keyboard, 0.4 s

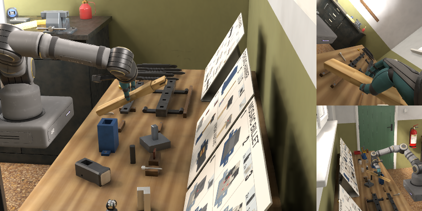R -100 473 1316, 4 95 30, 11 -30 95, 25, tips 13 21 105, 17 57 105, 3 59 105. Camera 1396, -1 36 93, 100 2 0

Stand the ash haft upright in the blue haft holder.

> a22 r53 s36 k1 e3 l23 x15
